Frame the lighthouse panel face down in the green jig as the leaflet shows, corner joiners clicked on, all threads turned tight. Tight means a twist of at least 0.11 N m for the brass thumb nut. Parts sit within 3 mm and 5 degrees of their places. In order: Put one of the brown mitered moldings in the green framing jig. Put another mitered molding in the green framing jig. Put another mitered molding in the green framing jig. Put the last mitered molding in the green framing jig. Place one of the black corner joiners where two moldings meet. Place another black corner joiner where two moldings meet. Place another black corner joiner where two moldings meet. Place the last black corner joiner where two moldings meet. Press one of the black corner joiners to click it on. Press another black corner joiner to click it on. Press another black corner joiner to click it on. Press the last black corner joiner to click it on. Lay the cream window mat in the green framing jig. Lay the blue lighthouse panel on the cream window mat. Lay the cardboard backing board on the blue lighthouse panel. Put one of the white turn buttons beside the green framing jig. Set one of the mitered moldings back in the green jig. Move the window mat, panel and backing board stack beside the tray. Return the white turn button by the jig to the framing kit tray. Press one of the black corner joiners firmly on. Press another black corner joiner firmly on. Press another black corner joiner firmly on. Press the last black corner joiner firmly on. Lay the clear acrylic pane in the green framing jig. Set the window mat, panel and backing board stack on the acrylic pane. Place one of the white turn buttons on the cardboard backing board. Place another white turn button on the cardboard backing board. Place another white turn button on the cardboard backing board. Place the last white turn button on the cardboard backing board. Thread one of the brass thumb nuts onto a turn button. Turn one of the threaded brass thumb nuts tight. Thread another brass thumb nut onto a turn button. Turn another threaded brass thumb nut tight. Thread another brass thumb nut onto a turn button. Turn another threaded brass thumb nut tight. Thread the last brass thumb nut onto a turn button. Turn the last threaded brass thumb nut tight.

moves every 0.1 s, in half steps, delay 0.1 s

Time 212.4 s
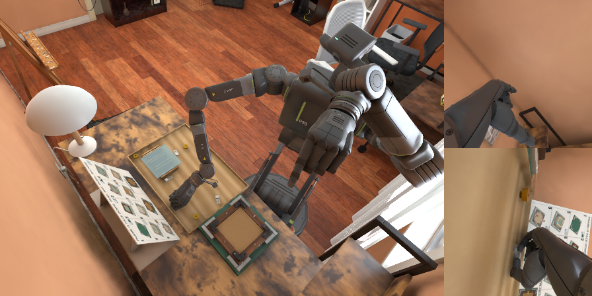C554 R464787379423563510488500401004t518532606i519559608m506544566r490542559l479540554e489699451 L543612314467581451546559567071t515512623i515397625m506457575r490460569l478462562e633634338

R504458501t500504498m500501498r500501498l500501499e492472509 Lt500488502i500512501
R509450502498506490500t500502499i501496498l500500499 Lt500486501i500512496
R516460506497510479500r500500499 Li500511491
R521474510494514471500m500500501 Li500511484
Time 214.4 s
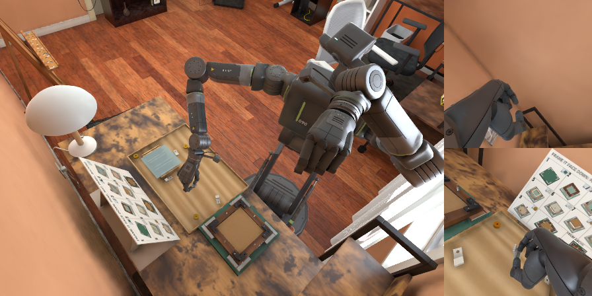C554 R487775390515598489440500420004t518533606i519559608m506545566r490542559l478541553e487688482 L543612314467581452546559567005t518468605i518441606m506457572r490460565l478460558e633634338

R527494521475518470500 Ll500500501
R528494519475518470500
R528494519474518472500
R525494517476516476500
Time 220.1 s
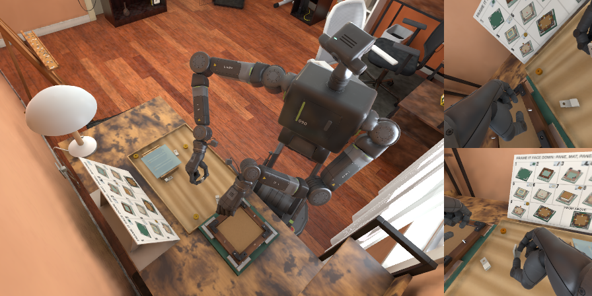C554 R497773395539581456425500434004t518533606i519559608m506545566r490542559l478541553e493692498 L526767360512598487575499566010t518471606i518435608m506456574r490460566l478461559e614742373

hold
hold
L503516500e504498495
L503534500e508498485
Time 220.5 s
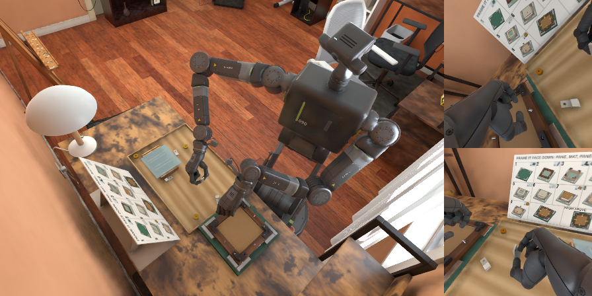C554 R497773395539581456425500434004t518533606i519559608m506545566r490542559l478541553e493691498 L526768360512598487576500566010t518471606i518435608m506456574r490460566l478461559e615742372

L501544498e508496478
L501542498e506494478
L501532498e504492483
L501524498e503492487
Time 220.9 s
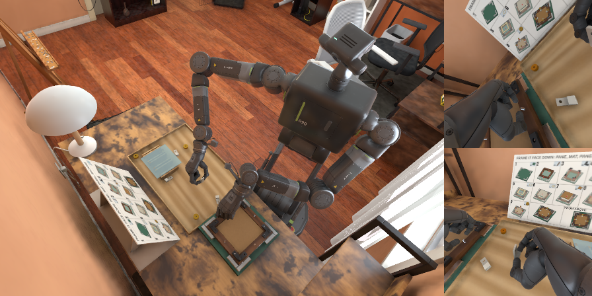C554 R497773395539581456425500434004t518533606i519559608m506545566r490542559l478541553e493692498 L526776360512598487575500566010t518471606i518435608m506456574r490460566l478461559e616741369

L503518500e501494490
L503516500e501496490
hold
L501502498
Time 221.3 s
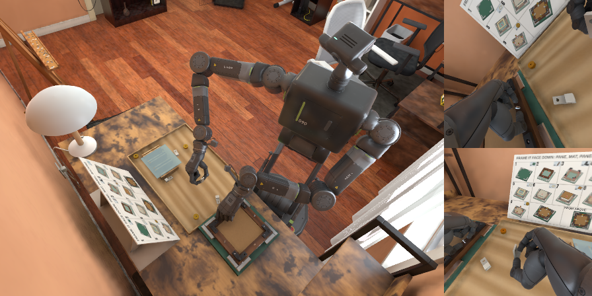C554 R497773395539581456425500434004t518533606i519559608m506545566r490542559l478541553e493691498 L526780360512598487575500566010t518471606i518436607m506456574r490460566l478461559e617740366

hold
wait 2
Lt500497500i500502501e497492492
Lt500495500i500504501
hold
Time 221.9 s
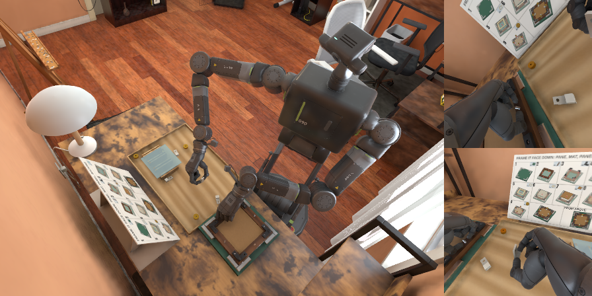C554 R497773395539581456425500434004t518533606i519559608m506545566r490542559l478541553e493691498 L526780360511598487575500566008t518469606i518437607m506456574r490460566l478461559e617739365

Lt500497500i500505500
Li501504500
Lt500499500i501504501
Lt500498500i500504501
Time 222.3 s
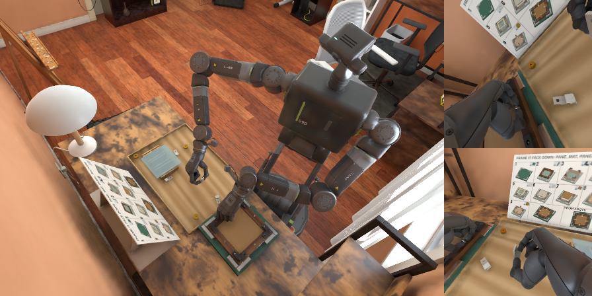C554 R497773395539581456425500434004t518533606i519559608m506545566r490542559l478541553e493691498 L526780360512598487575500566001t518465606i519442607m506456574r490460566l478461559e616739365

Lt500497500i500504501
Lt500497500i500505500
Lt500501500i500501500
Lt501496497i501504498m500500499r500500498l501500499
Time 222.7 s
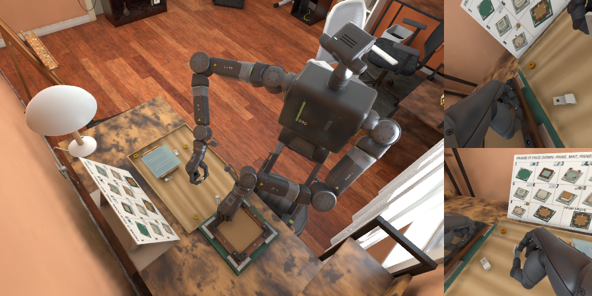C554 R497773395539581456425500434004t518533606i519559608m506545566r490542559l478541553e493691498 L526780360511598487575500566000t518464607i519446608m506456574r490460566l478461559e616739365

Lt501491494i502508495m500500497r500500497l501500497
Lt501487493i502511493r500500497
Lt501489493m500500497r500500497l501500497
L502500501t501487493i501512493m500500497r500500497
Lm500500497r500500497l500500498
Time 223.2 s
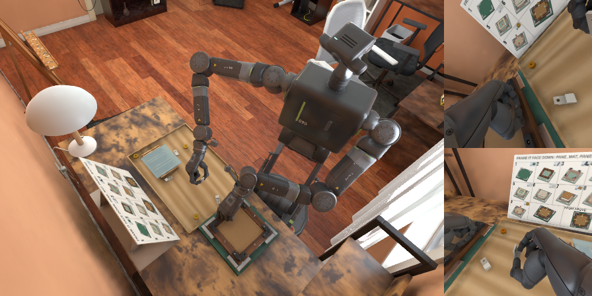C554 R497773395539581456425500434004t518533606i519559608m506545566r490542559l478541553e493691498 L526780359511598487575500566000t518462605i520447607m506456570r490460562l479461556e617739365

Lm500500497r500500497l500500498
Lm500500497l500500498
L503498500m500500497r500499497l500499498
L503494500502500501500e498492490
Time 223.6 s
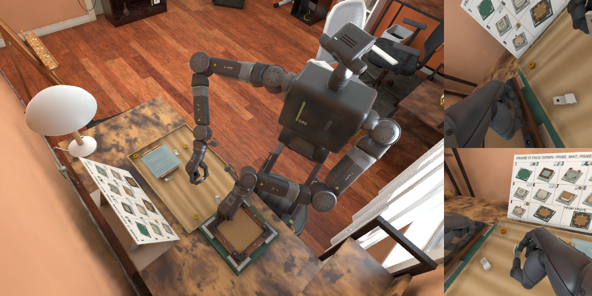C554 R497773395539581456425500434004t518533606i519559608m506545566r490542559l478541553e493691498 L526780359511598487575500566000t517462606i520447607m506456566r490460559l479460553e617739365

L504490498m500499497l500499499e499488483
L504486498502500501500t501492496i501509495r500499499l500499499e497486482
L504484498503500503500t502491495i502510494l500499499e499486483
L504482498t501489494i500511492r500499499e499486483
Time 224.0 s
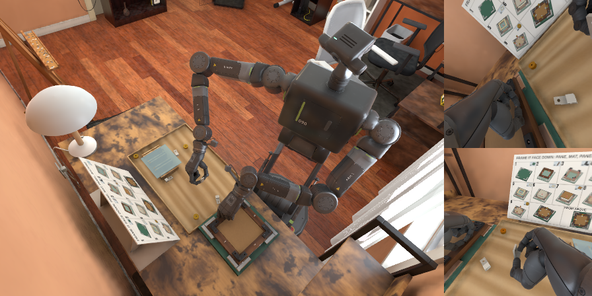C554 R497773395539581456425500434004t518533606i519559608m506545566r490542559l478541553e493691498 L526779359511599487575500566000t518462606i521447608m506455563r490459557l478459552e617737362

L503478497503500503500t502488493i500512491r499499499e497486482
L504476495504500501500r499499499e499486480
L505474494505500504500t502487493i503514491r500499499e501484477
L507472495505500504500e504482477
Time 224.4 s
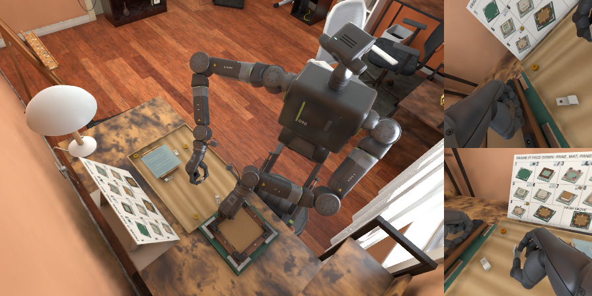C554 R497773395539581456425500434004t518533606i519559608m506545566r490542559l478541553e493692498 L526776359509599489575500566000t518462606i519447608m506455563r490458556l478458551e617735358

L508470494505500504500e504482477
L509472492506500502500e504482477
L508478494e503486481
L505486497502500501500
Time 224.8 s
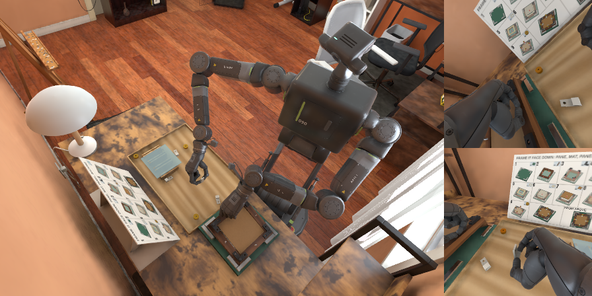C554 R497773395539581456425500434004t518533606i519559608m506545566r490542559l478541553e493691498 L527770358506600493576500566000t518462606i519448608m506455563r490457556l478458551e619731353

L504494498
hold
hold
Le499510513
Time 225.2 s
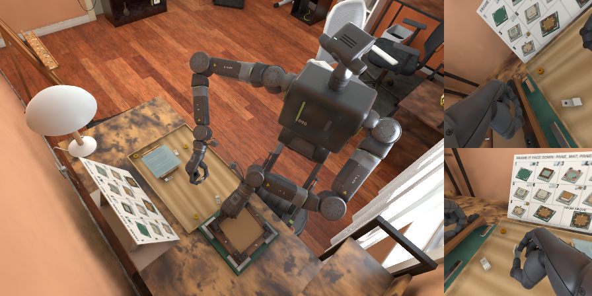C554 R497773395539581456425500434004t518533606i519559608m506545566r490542559l478541553e493691498 L527769358506600493576500566000t518462606i519448608m506455563r490457556l478458551e619731352

L501496498e501532535
Le502546555
Le500550564
Le499544568
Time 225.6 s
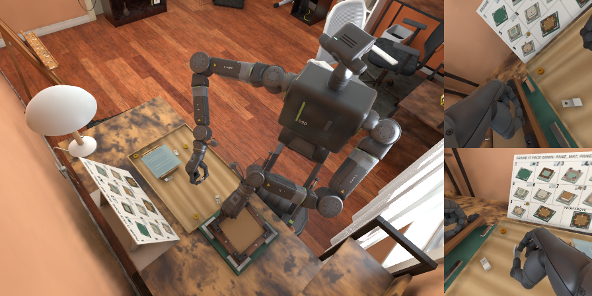C554 R497773395539581456425500434004t518533606i519559608m506545566r490542559l478541553e493691498 L527769358506600493576500566000t518462606i519448608m506455563r490457556l478458551e619738361

Le495540573
Le493532568
hold
L503498500i503514489
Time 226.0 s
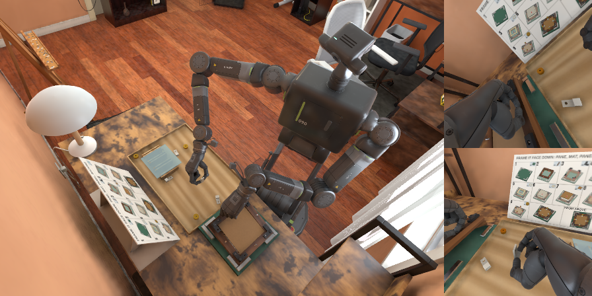C554 R497773395539581456425500434004t518533606i519559608m506545566r490542559l478541553e493691498 L527769358506600493576500566000t518462606i519448608m506455563r490457556l478458551e619744371

hold
hold
hold
R512500489 L507484495508500507500e508498488
R523504477500502500500 L512470489514500512500e518496470
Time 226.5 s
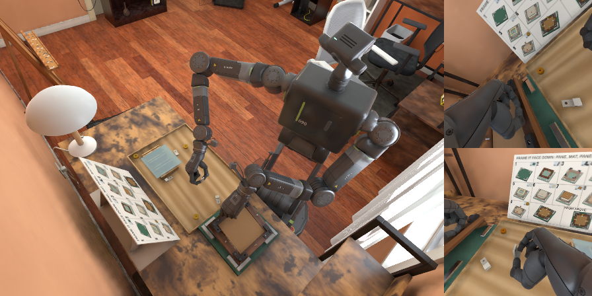C554 R497773395539581456425500434004t518533606i519559608m506545566r490542559l478541553e493692497 L527769358505600494576500566000t519462606i519448608m506455563r490457556l478458551e619745372

R529504470 L514462483518500516500e524492457
R529506470498502499500 L514462483520500517500e527490454
R528504468497502500500 L516462482520500517500e529488454
R526506470 L517464483520500517500e530490457
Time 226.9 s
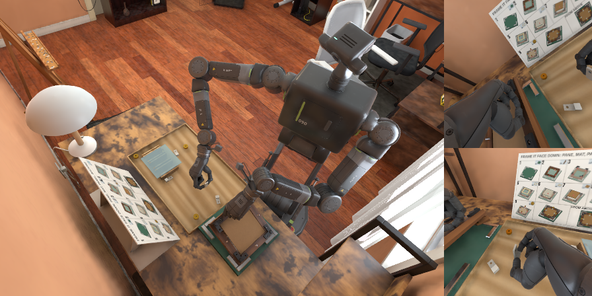C554 R503775389539580454424500435004t518533606i519559608m506545566r490542559l478541553e492696492 L529762355493600507576501566000t519462606i519448608m506455563r490457556l478458551e625743364

R526506470 L519466482521500516500e529494467
R528506471500502500500 L517470480519500514500e526500480
R528504471498502499500e497518470 L516472482517500514500e524500484
R529504470e497518470 L516478485514500512500e523498483
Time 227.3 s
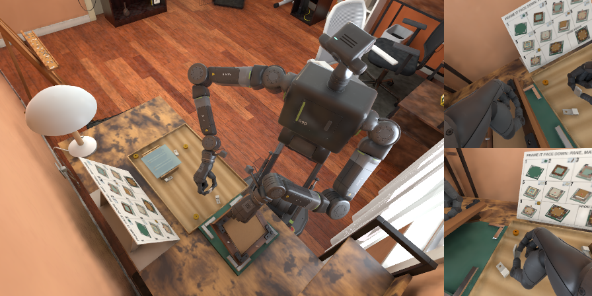C554 R508776383538580453423499436004t518533606i519559608m506545566r490542559l478541553e491700487 L532756353483597519575500566000t519462606i519448608m506455563r490457556l478458551e630743359

R526506470497502500500e497520470 L512484489509500508500e516498485
R528506471e500522473
R528506471
R525504471500502500500
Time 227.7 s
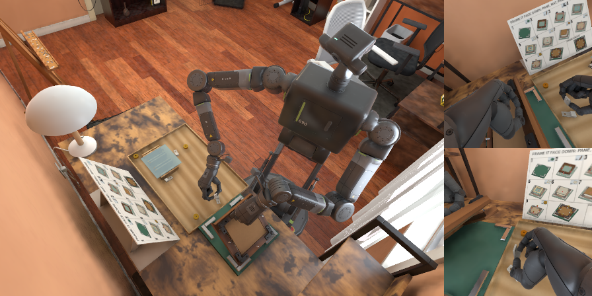C554 R513777377538579452423499436004t518533606i519559608m506545566r490542559l478541553e491705481 L533754352480595523575500566000t519462606i519448608m506455563r490457556l478458551e633743357

R517504483
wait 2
R503496500
Lt500487493i503514488
R507500492
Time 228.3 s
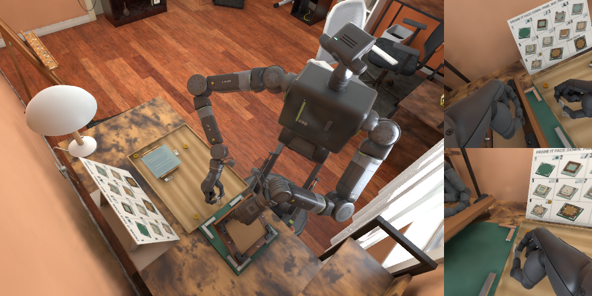C554 R515778374538579452422499437004t518533606i519559608m506545566r490542559l478541553e491707479 L533754352480595523575500566000t519462606i519448608m506455563r490457556l478458551e633743357

R517504480
R526506473
R529506470
R529508470
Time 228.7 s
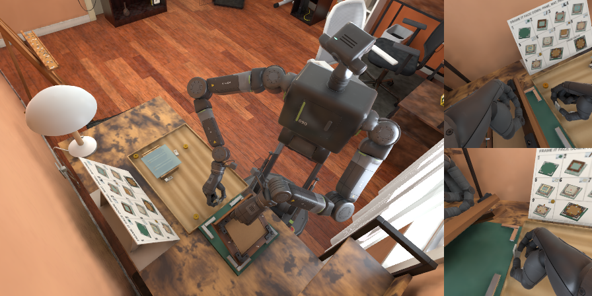C554 R518779371538579452422499437004t518533606i519559608m506545566r490542559l478541553e491709476 L533754352480595523575500566000t518462607i519448608m506455563r490457556l478458551e633743357

R528506471
R526506473
R522504474e504512471
R524504476e504510471
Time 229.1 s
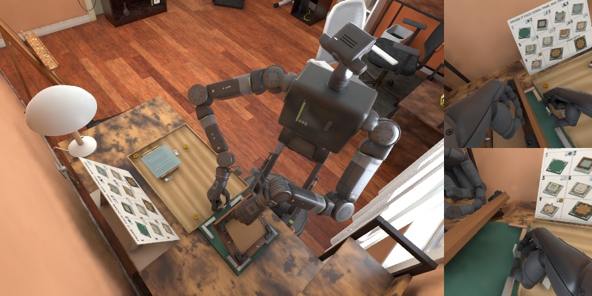C554 R523781365538579452422499437004t518533606i519559608m506545566r490542559l478541553e493714468 L533754352480595523575500566000t518462607i519448608m506455563r490457556l478458551e633743357

R522502474e505512473
R524504476e507514474
R523504477e508514475
R521504479e507512477
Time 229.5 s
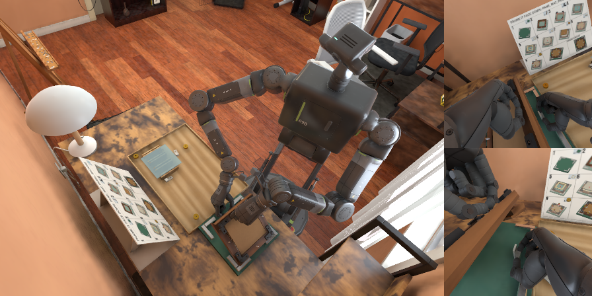C554 R527782360538579452422499437004t518533606i519559608m506545566r490542559l478541553e494717462 L533754352480595523575500566000t518462607i519448608m506455563r490457556l478458551e633742357

R520502480
R517502483
R515502486
R512502489
